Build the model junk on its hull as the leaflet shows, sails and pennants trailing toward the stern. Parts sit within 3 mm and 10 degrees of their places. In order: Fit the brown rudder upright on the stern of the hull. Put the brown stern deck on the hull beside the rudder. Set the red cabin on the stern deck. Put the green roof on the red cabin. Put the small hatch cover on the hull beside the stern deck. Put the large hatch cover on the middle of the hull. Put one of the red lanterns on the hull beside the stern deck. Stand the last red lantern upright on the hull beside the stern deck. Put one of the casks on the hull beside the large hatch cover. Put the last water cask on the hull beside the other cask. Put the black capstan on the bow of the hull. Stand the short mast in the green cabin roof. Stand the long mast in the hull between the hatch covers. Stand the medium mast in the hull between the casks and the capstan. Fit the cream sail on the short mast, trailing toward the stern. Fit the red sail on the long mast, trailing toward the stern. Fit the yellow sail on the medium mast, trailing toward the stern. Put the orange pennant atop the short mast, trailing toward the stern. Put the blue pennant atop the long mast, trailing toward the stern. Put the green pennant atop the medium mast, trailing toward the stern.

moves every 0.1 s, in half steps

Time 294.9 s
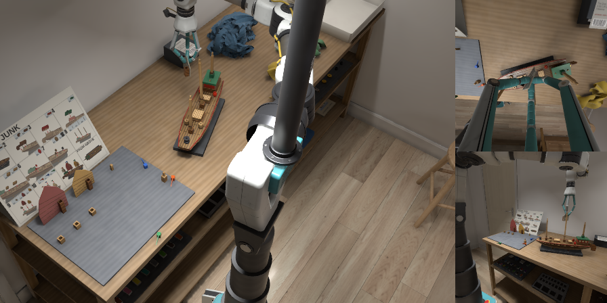C549 R480805624500600500591500542000t500492699i504503699m495503699e558732580

R592458596503570499500
R593458595503570499500
R592458592502570501500
R588462587502570501500
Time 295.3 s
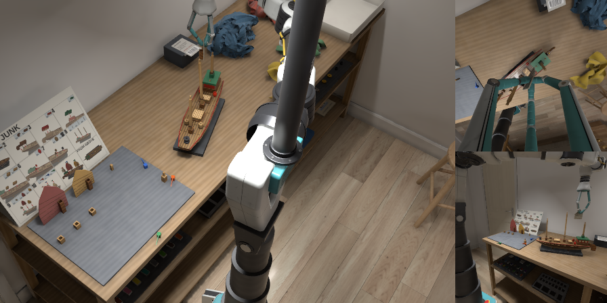C549 R496798641500600500600500502000t500492699i504503699m495503699e563730580

R577468577501566498500
R559492557501548498500
R536512534
R520518514503510499500
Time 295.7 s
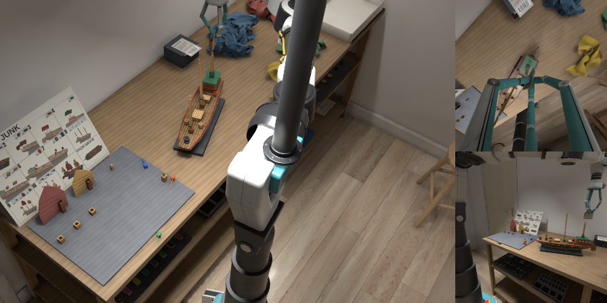C549 R505798651501600499597499476000t500492699i504503699m495503699e562729580

hold
hold
R502498496
hold
hold
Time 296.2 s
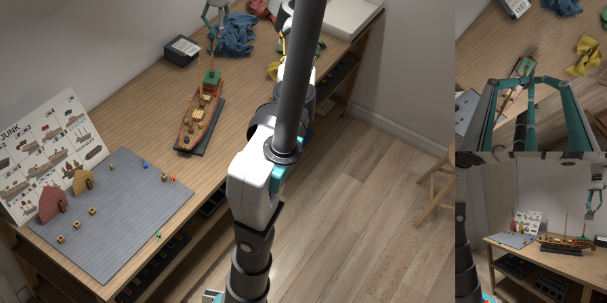C549 R506799651501600500597499475000t500492699i504503699m495503699e562729580

hold
hold
hold
R501496494
R499494493
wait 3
